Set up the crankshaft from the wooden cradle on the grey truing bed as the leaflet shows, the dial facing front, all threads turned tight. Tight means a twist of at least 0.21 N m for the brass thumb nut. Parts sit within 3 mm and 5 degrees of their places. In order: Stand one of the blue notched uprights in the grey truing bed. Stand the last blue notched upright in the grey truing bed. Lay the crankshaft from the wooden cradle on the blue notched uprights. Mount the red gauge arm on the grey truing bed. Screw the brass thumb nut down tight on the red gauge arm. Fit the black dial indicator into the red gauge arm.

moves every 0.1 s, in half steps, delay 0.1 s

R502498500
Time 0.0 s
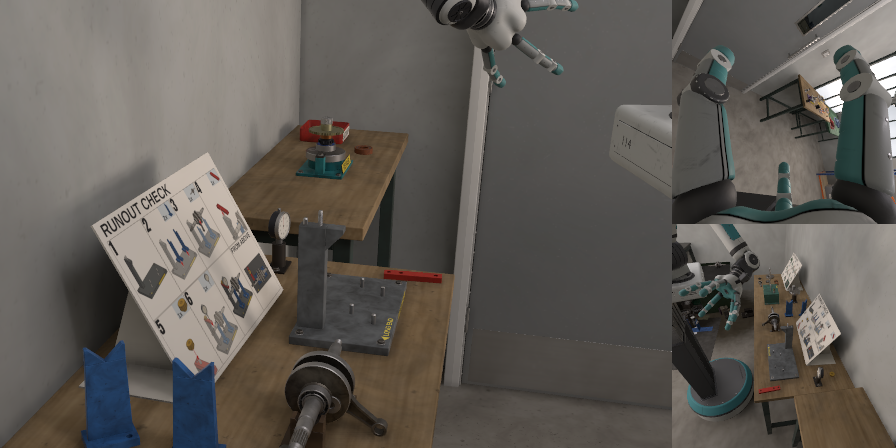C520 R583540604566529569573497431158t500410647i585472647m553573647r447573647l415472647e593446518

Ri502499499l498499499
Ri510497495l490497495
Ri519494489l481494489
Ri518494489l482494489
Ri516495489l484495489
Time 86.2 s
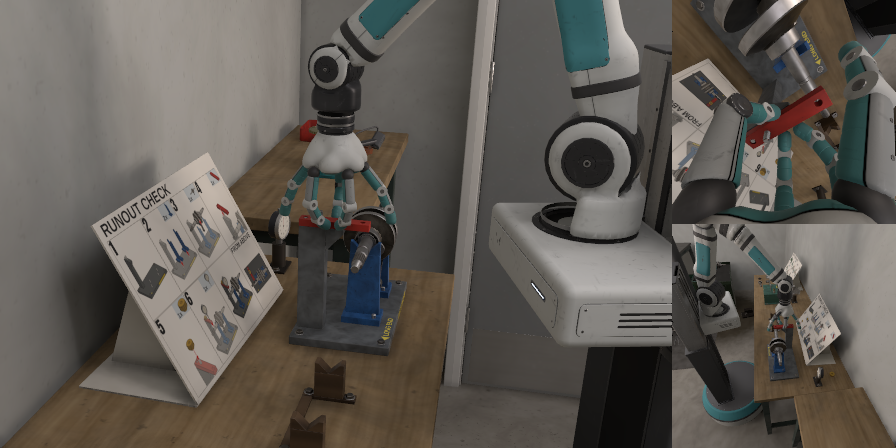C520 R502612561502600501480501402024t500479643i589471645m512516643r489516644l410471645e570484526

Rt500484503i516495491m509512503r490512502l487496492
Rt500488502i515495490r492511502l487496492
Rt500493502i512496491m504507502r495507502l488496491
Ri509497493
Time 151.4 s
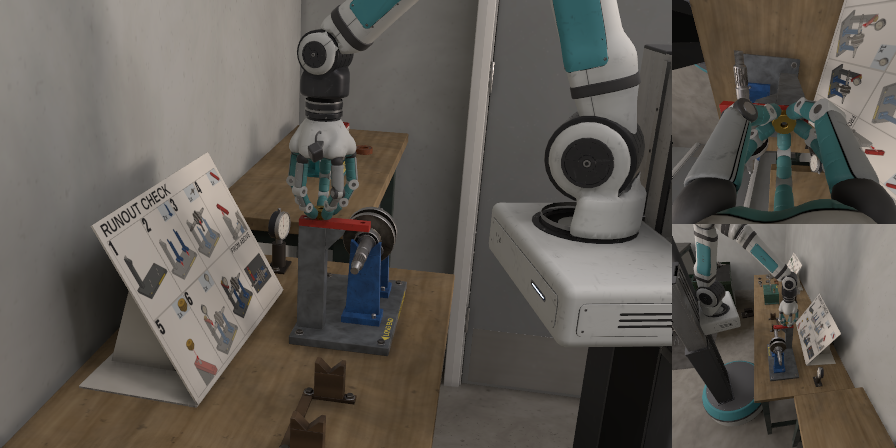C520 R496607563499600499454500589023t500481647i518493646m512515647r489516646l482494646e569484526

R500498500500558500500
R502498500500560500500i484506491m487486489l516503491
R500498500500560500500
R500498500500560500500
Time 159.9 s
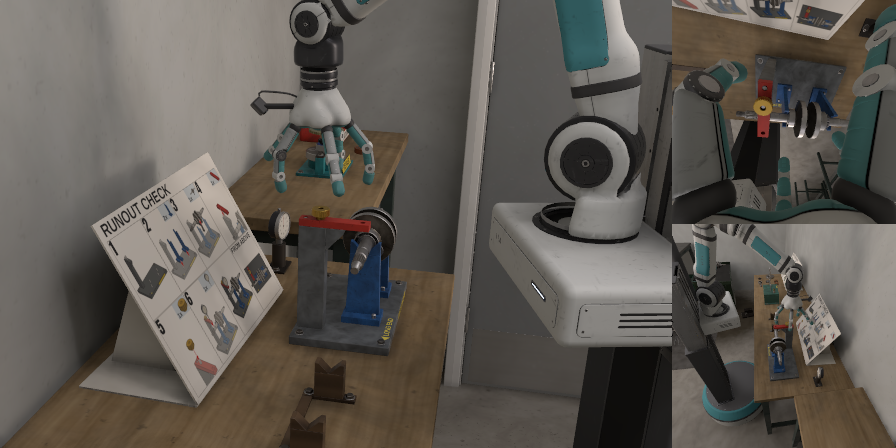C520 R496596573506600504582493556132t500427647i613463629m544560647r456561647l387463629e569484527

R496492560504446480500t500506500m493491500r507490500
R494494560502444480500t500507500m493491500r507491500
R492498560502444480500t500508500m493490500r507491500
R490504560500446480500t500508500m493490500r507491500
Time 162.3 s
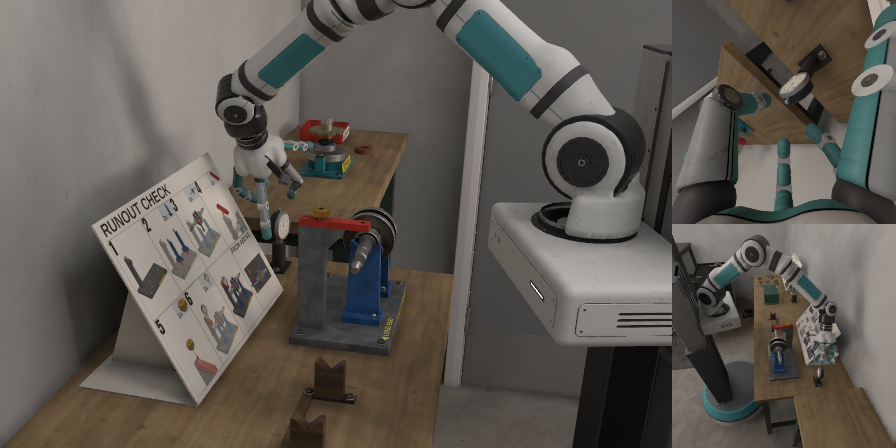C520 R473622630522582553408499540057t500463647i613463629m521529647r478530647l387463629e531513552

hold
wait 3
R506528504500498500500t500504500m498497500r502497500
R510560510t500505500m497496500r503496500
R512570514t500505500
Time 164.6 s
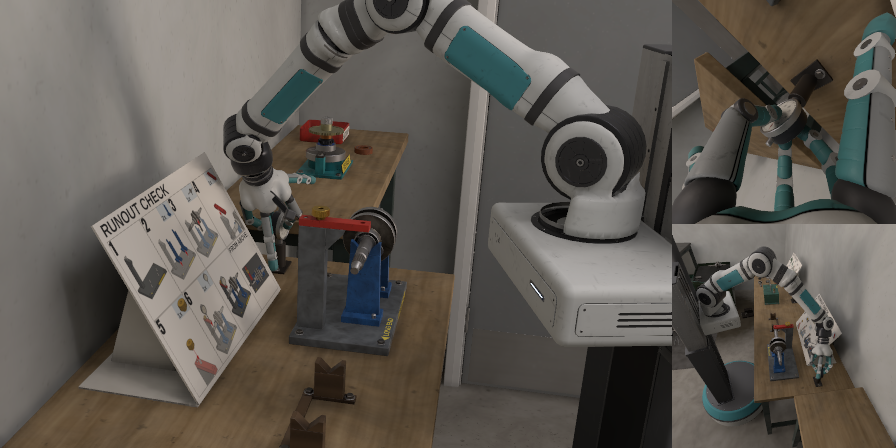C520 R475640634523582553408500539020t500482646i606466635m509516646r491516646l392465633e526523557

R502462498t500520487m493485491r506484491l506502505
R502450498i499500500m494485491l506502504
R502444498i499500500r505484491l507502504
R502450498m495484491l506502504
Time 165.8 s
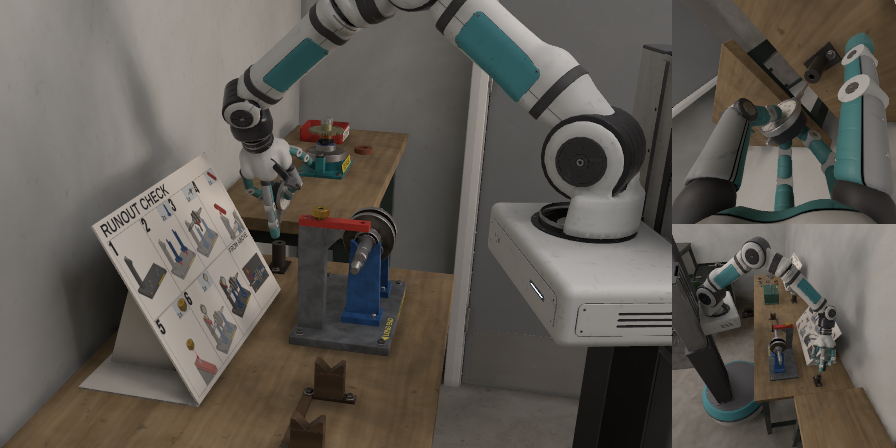C520 R475624633523582553408500539019t500482646i596469643m509515645r491515645l410471645e531514554

R526436452500496500500i503499498m497483492r503482491l501500500
R534426436500494500500
R536422428500492500500
R536424424500492498500
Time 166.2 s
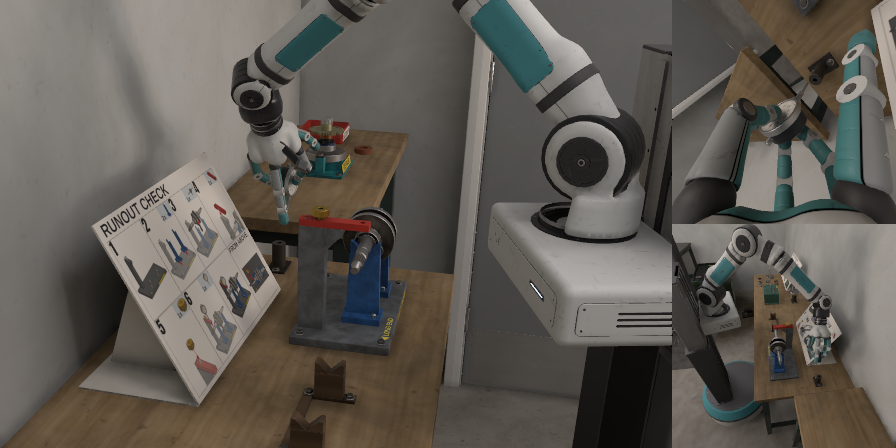C520 R480612624521582554407500536019t500482646i598468641m509515646r491514645l411471645e539503546

R536428422500492498500
R538430420498492498500m498484492r502483491
R540434416498494498500
R542440414500494498500
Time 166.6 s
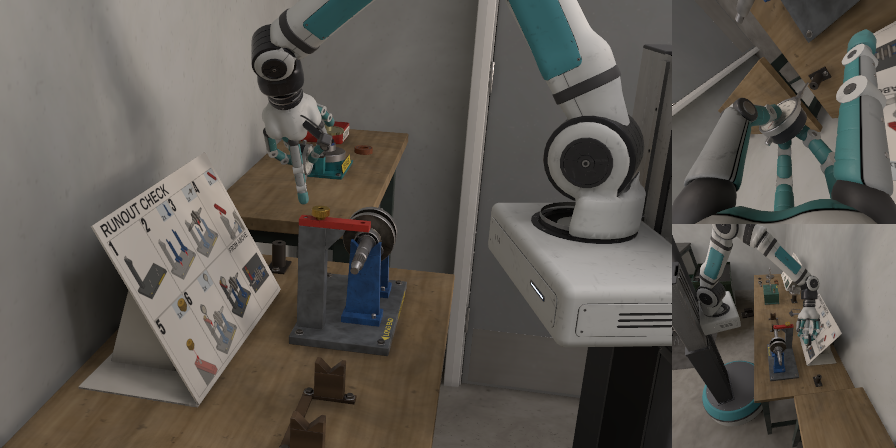C520 R488596607518582555404501530019t500481646i598468641m509514646r491514645l411471645e554490534

R544448412500496498500t500522487m499483492r501483492
R544452408498496498500
R546460406
R548470406498498498500
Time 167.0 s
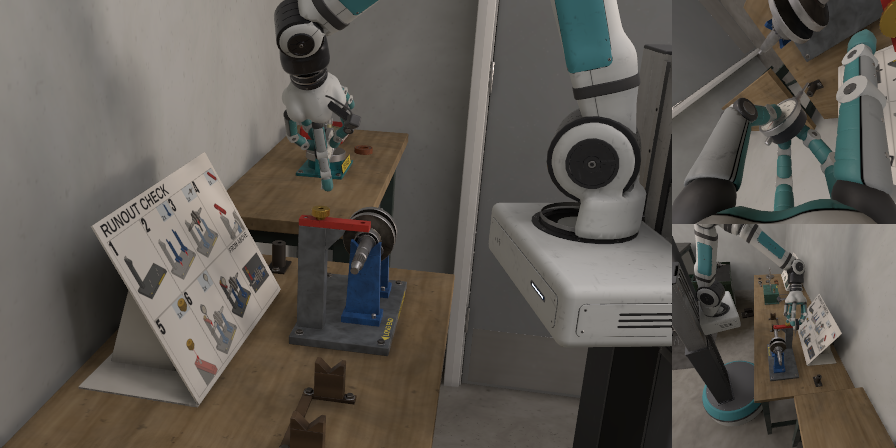C520 R499584585516581556403501525019t500481646i598468641m509514646r490514645l411471645e575482520

R550482404t500522486m500484492
R550494406500498498500
R544512422r500483492
R534524440498500498500
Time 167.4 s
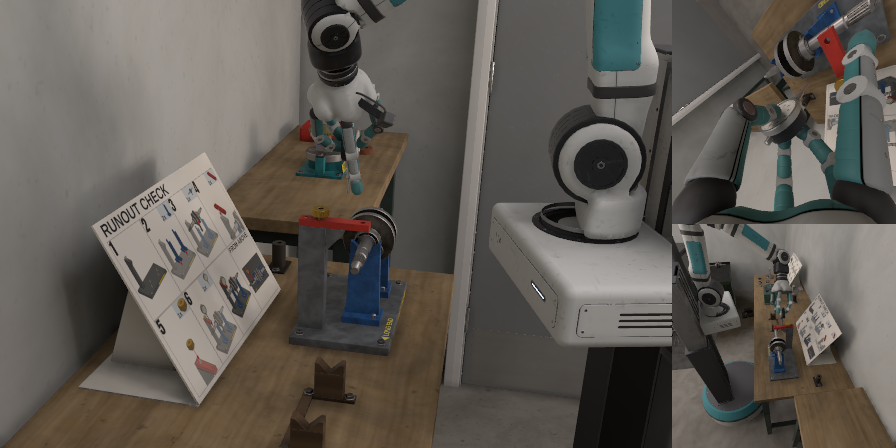C520 R508581566515581556403502524019t500481646i598468641m509514645r490514645l411471645e586481516

R518530466m501484493r499483492
R508528488
R502518498
hold
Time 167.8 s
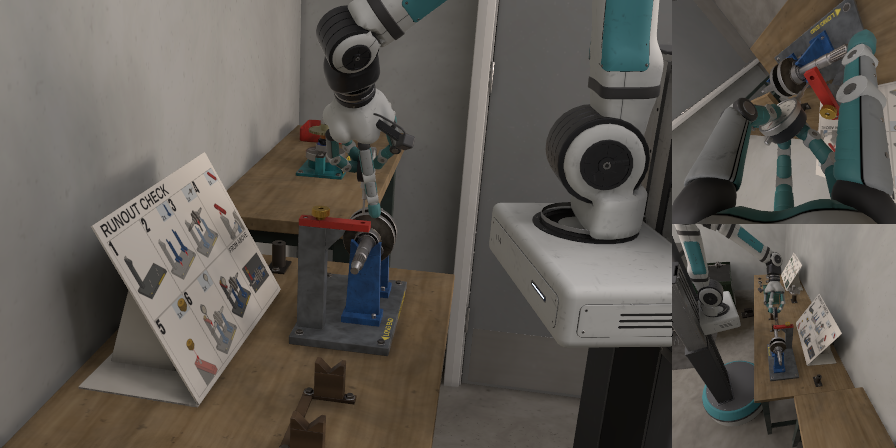C520 R513587558516581556403503524019t500481646i598468641m509514645r490514645l411471645e588481516

hold
Rm502484493r499483492
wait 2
R500498504
Rt500523485m503484493r498483492
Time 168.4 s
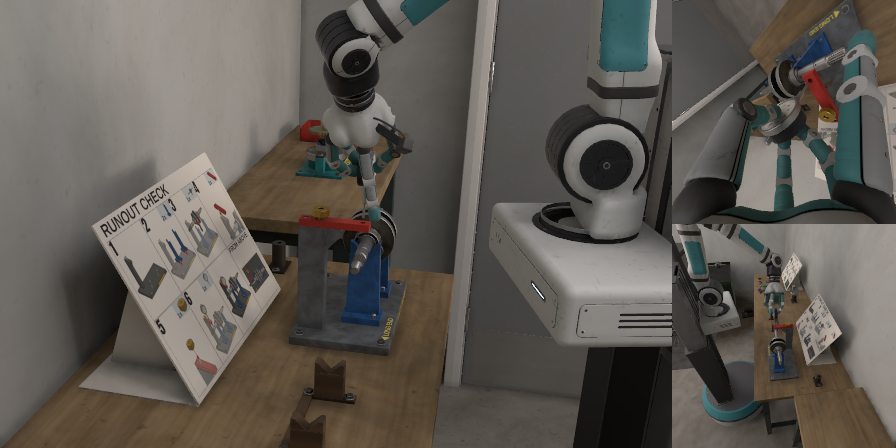C520 R513588558516582556403503524019t500481646i598468641m510514645r490514645l411471645e588481516

hold
hold
R500500502
R500502500m504484494r497482493
R502502500
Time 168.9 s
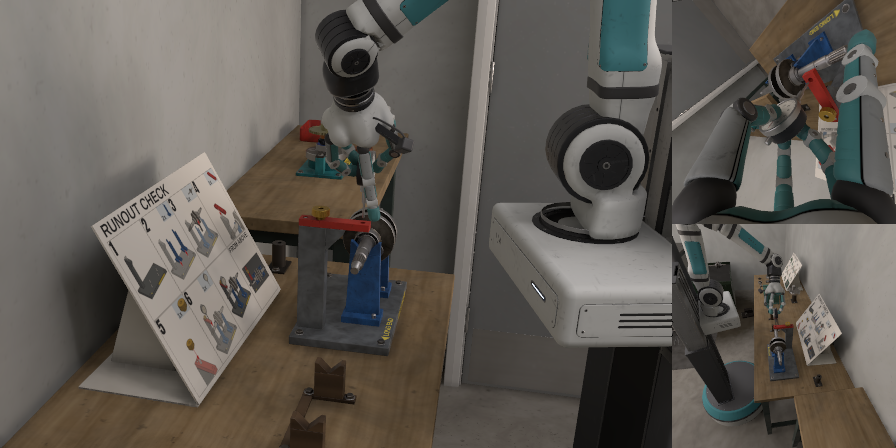C520 R513588558516582556403503524019t500481646i598468641m510514645r490514645l411471645e587481516

R502504500
R502506500
R500508500
R500510502
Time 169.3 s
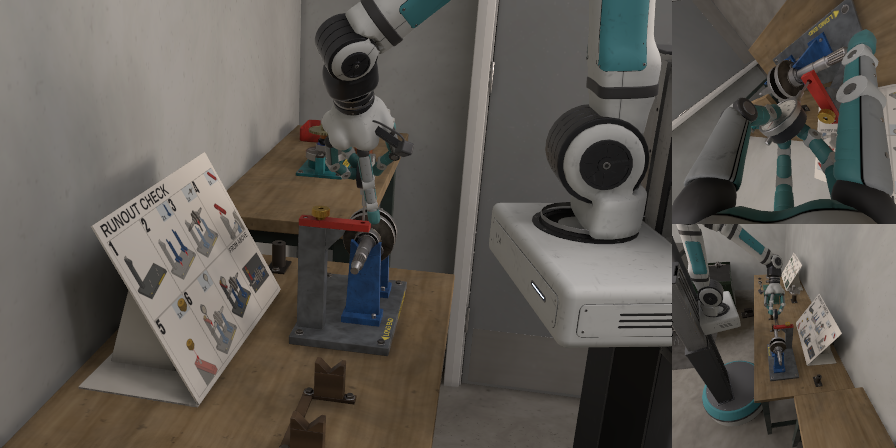C520 R513589558516582556403503524019t500481646i598468641m510514646r490514646l411471645e587481516

R502510502
R502508500m505484494r496482492
R500508500
R500510502
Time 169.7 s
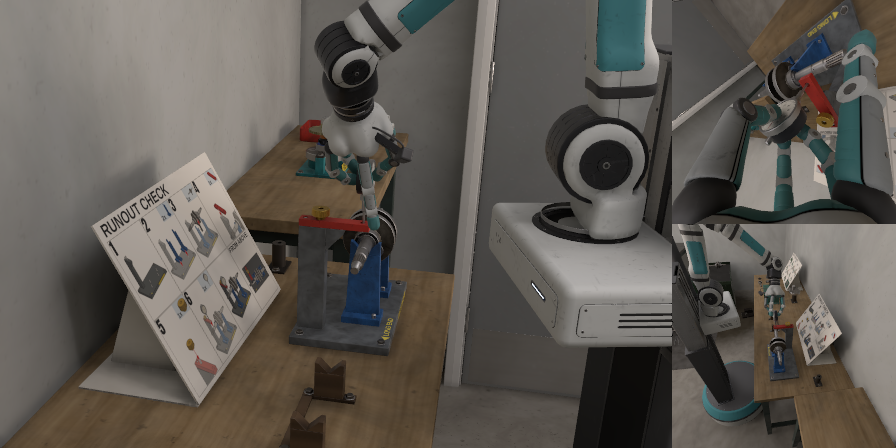C520 R513591558516582556403503524019t500481646i598468641m510514646r490514646l411471645e585481516

R502510502
R502508500
R502508500
R502510502
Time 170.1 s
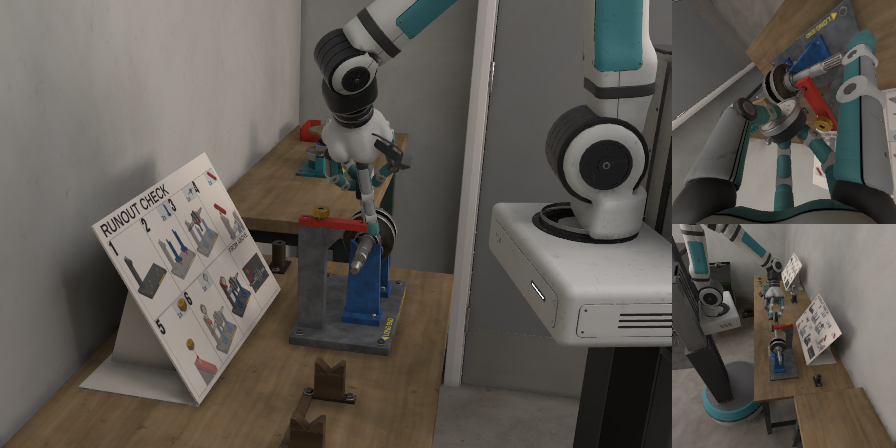C520 R513594558516582556403503524019t500481646i598468641m510514646r490514646l411471645e583481516

R502510502
R500508502
R500508500
R502508500
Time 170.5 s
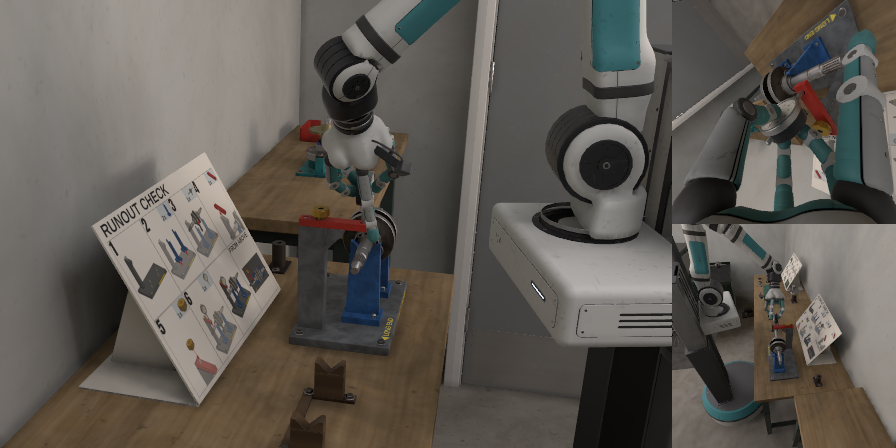C520 R513596558516582556403503524019t500481646i598468641m510514646r490514646l411471645e581481516

R502510502
R502510502t500524485m506484495r495483493
R502508500
R500508500
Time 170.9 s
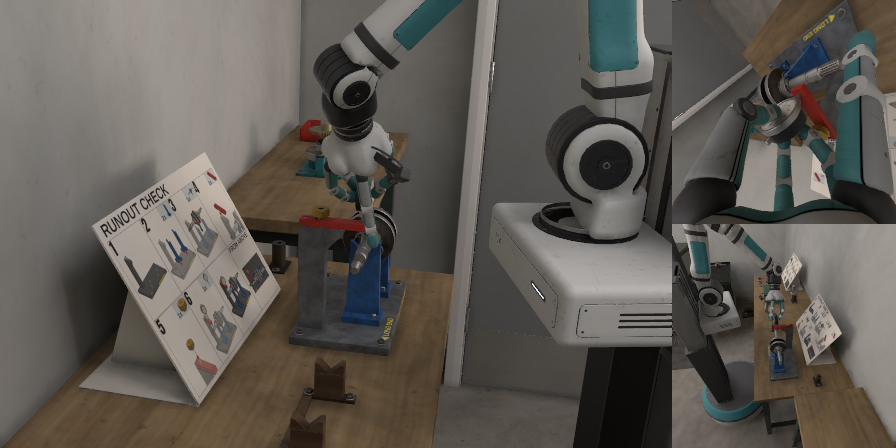C520 R513599558516582556403503524019t500481646i598468641m510514646r490514646l411471645e580481517

R500508502
R502508502
R502510500
R502508500
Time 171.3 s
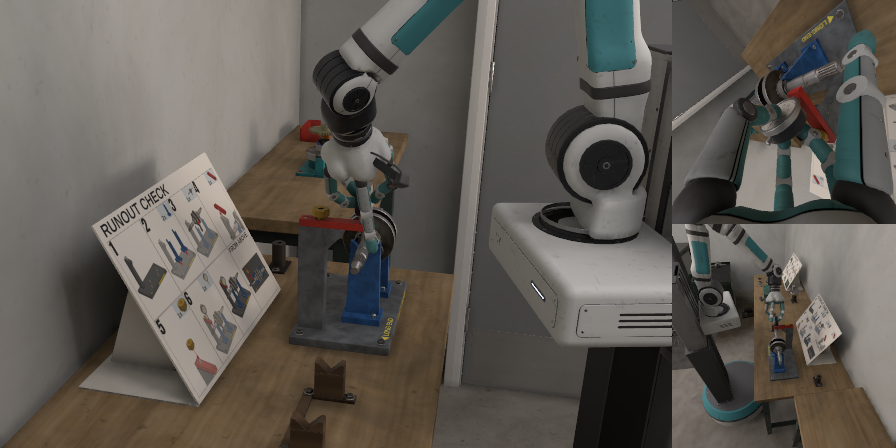C520 R513601558516582556403503524020t500481646i598468641m511514646r490514646l411471645e578481517

hold
hold
R502506502t500518489m500490495r501489495
Rt500507497i501500500m501496499r499496499
Rt500499500m501500500r499500500
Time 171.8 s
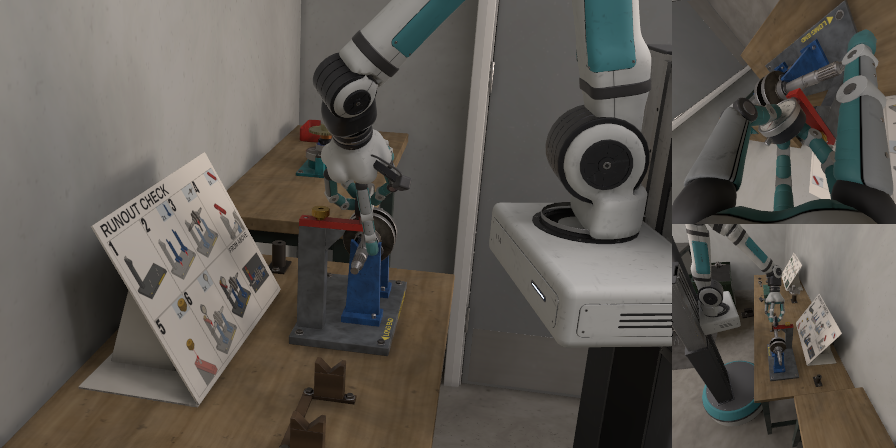C520 R513601558516581556403503524020t500481646i598468641m511514646r489514646l411471645e577482517

Rm501500500r499500500
Rt500499500m502500500r499500500
R500498502i499500501m502500500r499500500
R500488496t500498499m503502500r498502499
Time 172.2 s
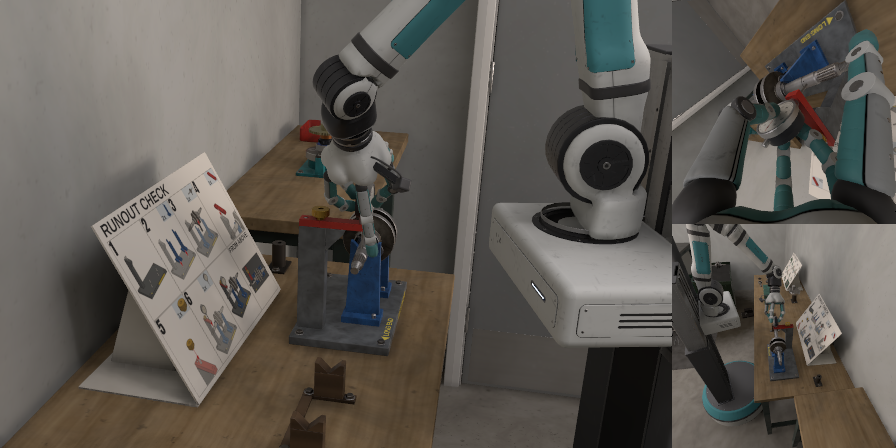C520 R513602558516581556403503524024t500479647i598469641m511516646r488515646l411471645e577482517

R498478488t500494499i504498497m506507500r496506500l492497496
R494464478t500489499i507497494m506509500r494510500l485495491
R492452468t500489500i506498496m507510500r493511501l484495491
R490442462t500489500i511497491m506510500r493510500l485496490
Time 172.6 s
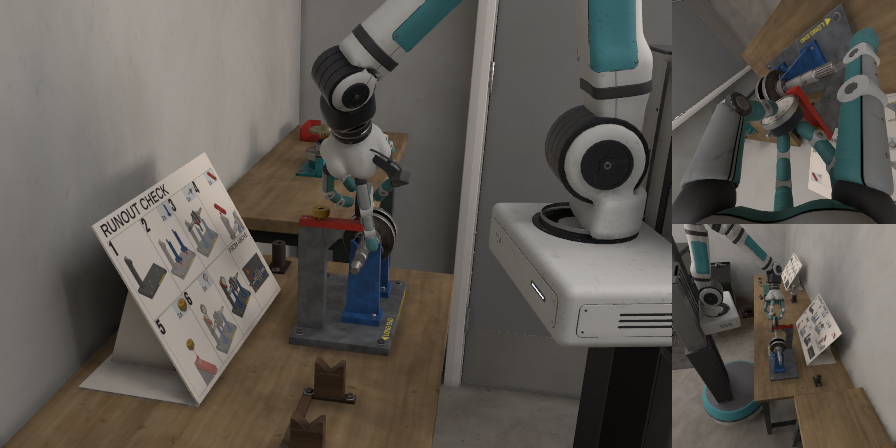C520 R512597555516582556403503524036t500473646i600468640m516521646r485520646l405469642e580481516

R492440462t500490500m507510500r493510500l490497492
R504446468t500489500i506498495m507510500r493510500l494498494
R518454478i505498495
R526458482l496499496
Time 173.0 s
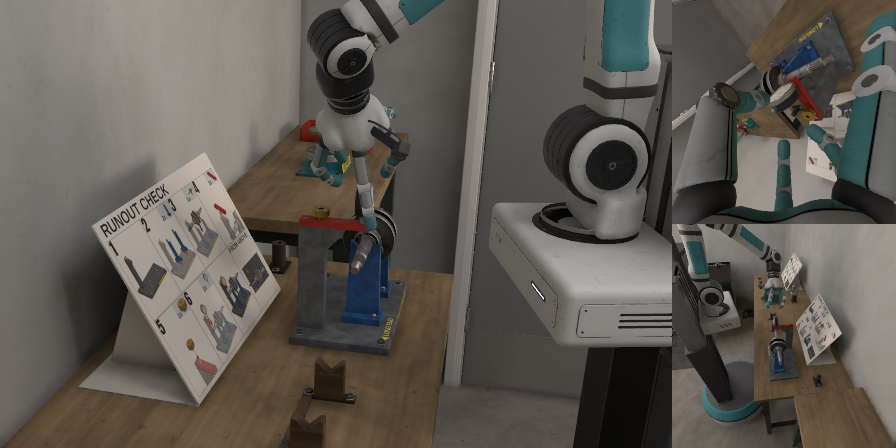C520 R511585546516582556403503523065t500459646i610465632m524532646r476532646l391465633e588481516

R528460482l496499496
R526460480
R524464482i502499498
R514478490
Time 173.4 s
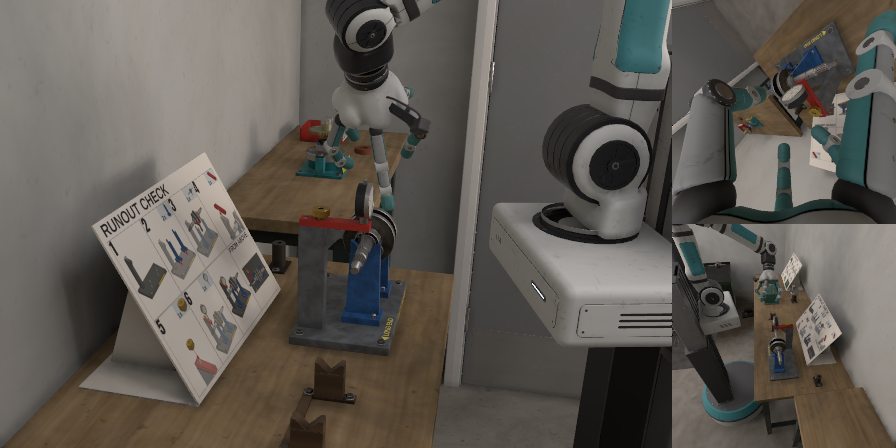C520 R517576542516582556403503523074t500455646i609465633m526536646r473536646l392465633e598481517

hold
Ri504499496l496498496
hold
Rt500501501i503499497
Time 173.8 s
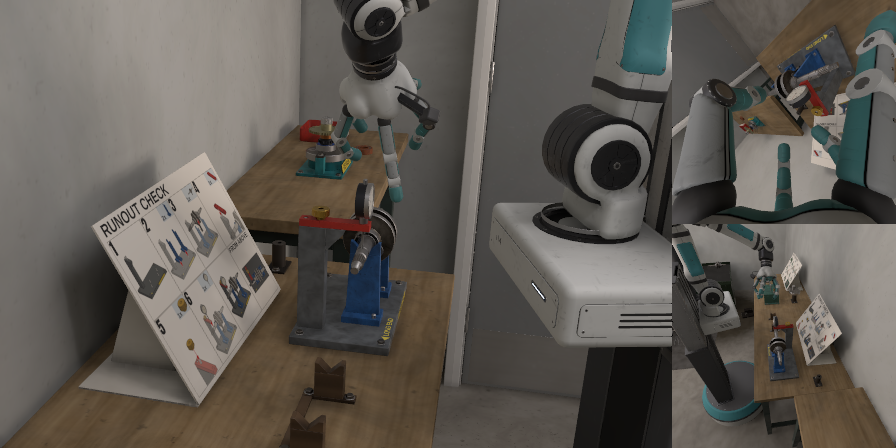C520 R518573540516582556403503523074t500455646i609465633m526536646r473537646l392465633e601482517

Rt500507502i494503505m498497502r503497502l505503504
Rt500529502i467513520m495494506r506494507l531513519
Rt500549495i441523524m492490509r509491509l561525524
Rt500558485i434525516m488485506r513486505l566527516
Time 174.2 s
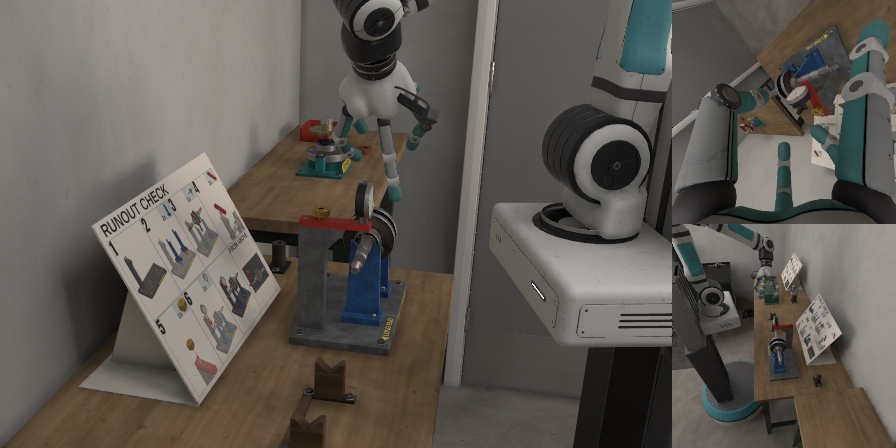C520 R518573540516582556403503524065t500464649i599469641m525535649r475535649l401469641e601482517

Rt500541483m492490503r509490502l552521505
Ri477509500r505494500l529512499
Rt500508494i492503499m496495499r503497500l508503499
Rt500501500i488503495m496495496r503496497l504500497
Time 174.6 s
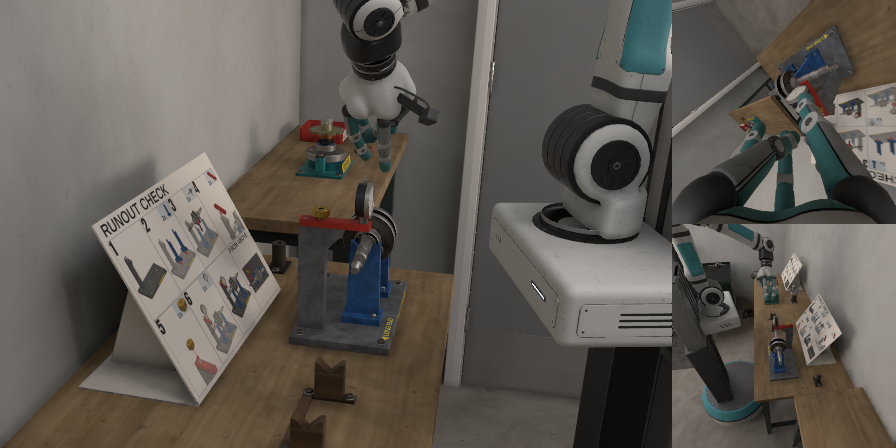C520 R518573540516582556403503524036t500521634i532494657m516524656r485524655l467496657e601482517

Rt500492506i492500486m496494485r503493486l507499486
Rt500484511i492499466m499498467r500496467l511498467
Rt500481511i504495458m502502460r495503459l502495457
Rt500485509i509495467m503507471r496506467l494495467
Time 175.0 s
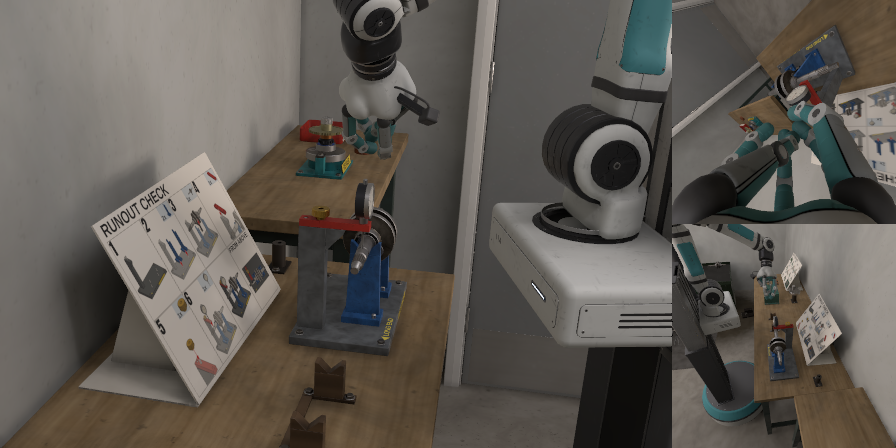C520 R518573540516582556403503524021t500518636i516497642m512514641r488515642l480497642e601482517

Ri510496484r498506482
Rt500494503m503504497l496498495
Ri503499498m502503497r499502498l498499498
R500502502t500497501m501501496
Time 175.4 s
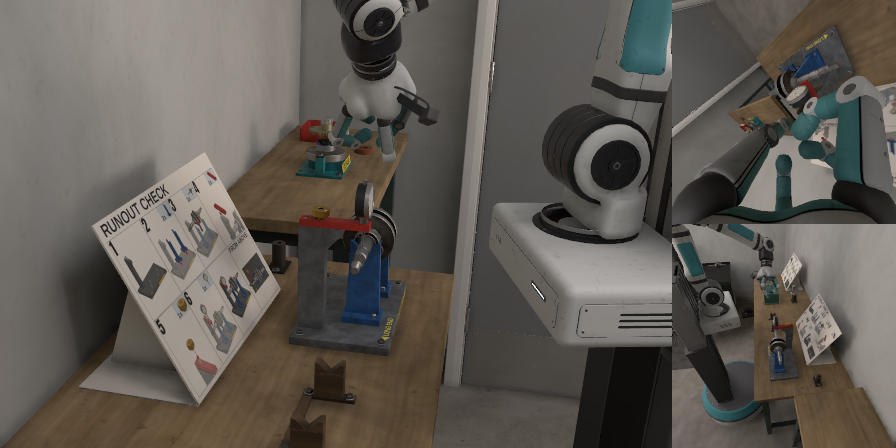C520 R518573540516582556403503524020t500503645i525492609m515521612r485521609l475492609e601482517

R494520504500500502500
R488544504502498502500
R482570498506496502500
R476588488510496504500
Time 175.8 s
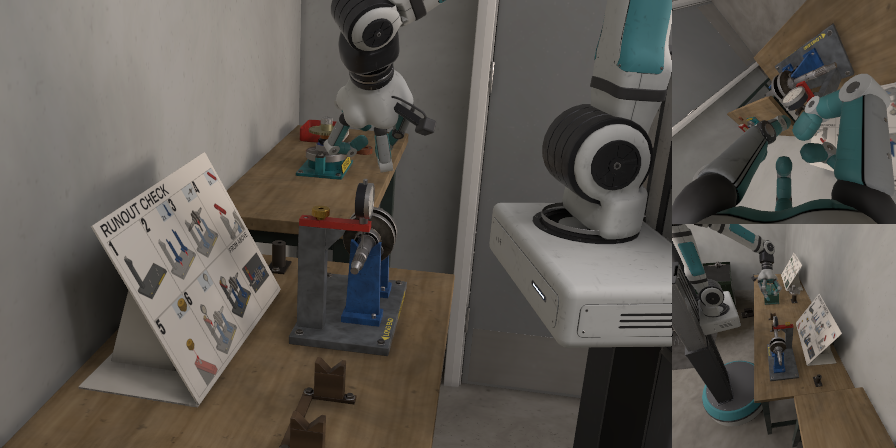C520 R517580541515581557403502523020t500500646i526492608m515522608r484522608l474492608e594481516

R476596480512496502500
R480596474514496500500
R482592470518498500500
R484588470522500498500
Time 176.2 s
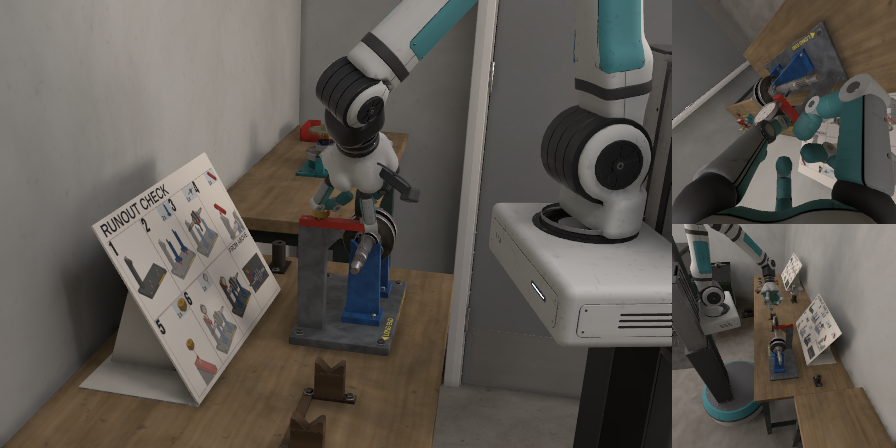C520 R512598537513575564402499521020t500500646i526492608m515522608r484522608l474492608e576482513

R488586478524500494500
R492582488522500494500
R496572500516500494500
R500558512510500496500
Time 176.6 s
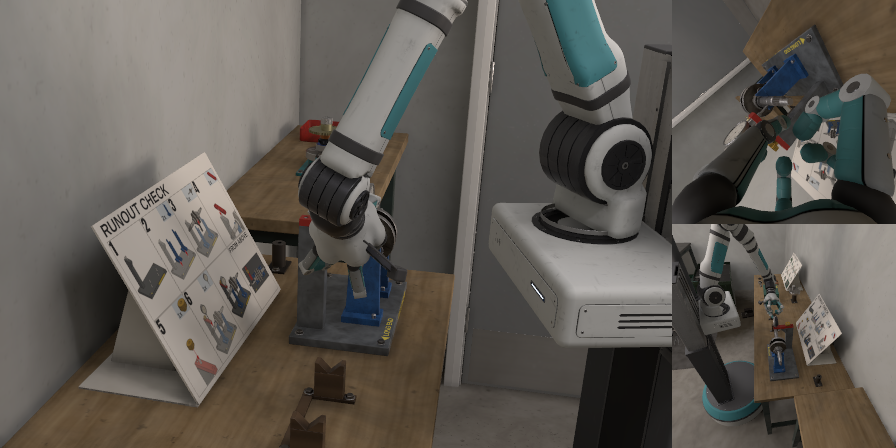C520 R509617532516562577402499521020t500500646i526492608m515522608r484522608l474492608e549492501

R504534522
R508512526
R506500518500498500500
hold
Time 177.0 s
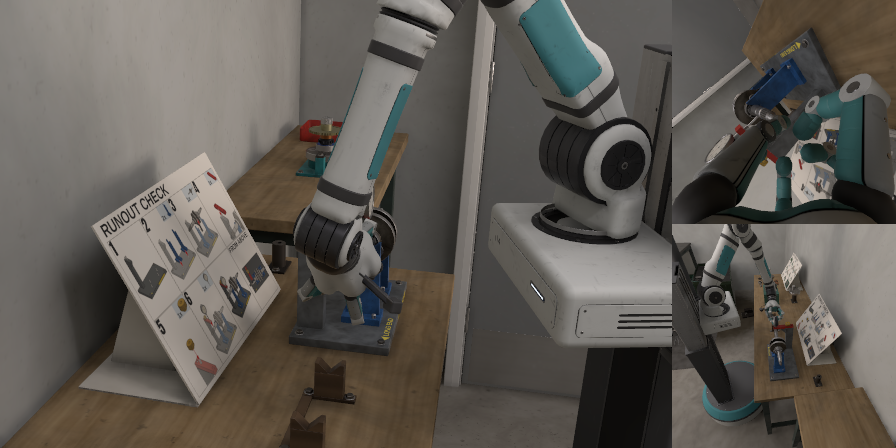C520 R509626535517558580402500521020t500500646i526492608m515521608r484522608l474492608e540498499

hold
R504500508
R506500514500502502500
R506498516
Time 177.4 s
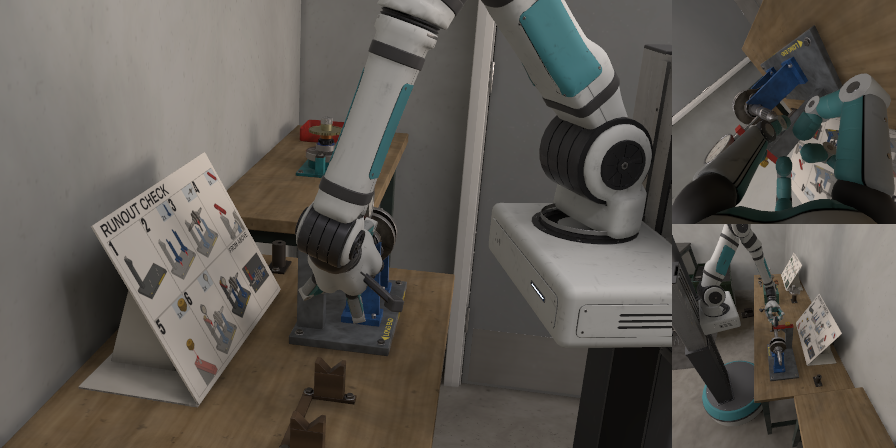C520 R509626536517557580402500520020t500500646i526492608m515521608r484522608l474492608e540498500

R504498512500500500500
R504500510
R504500510
R504498512
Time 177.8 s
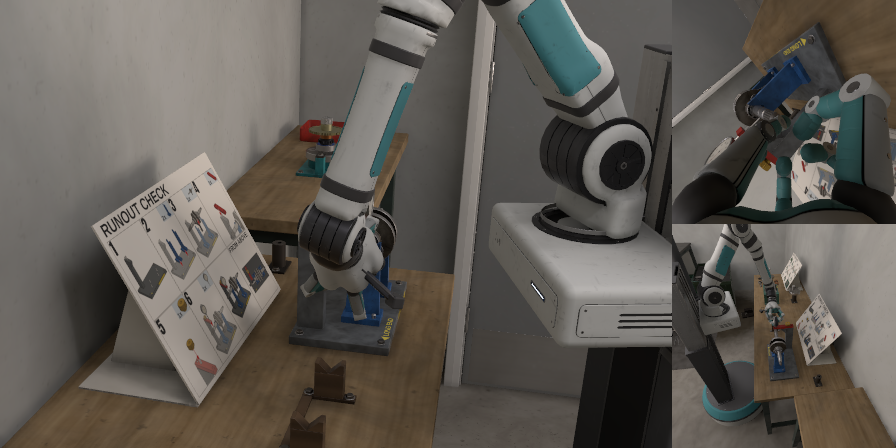C520 R510626539517557580402500521020t500500646i526492608m515521608r484522608l474492608e540497501

R504498512
R504498510t500499501
hold
R500498500
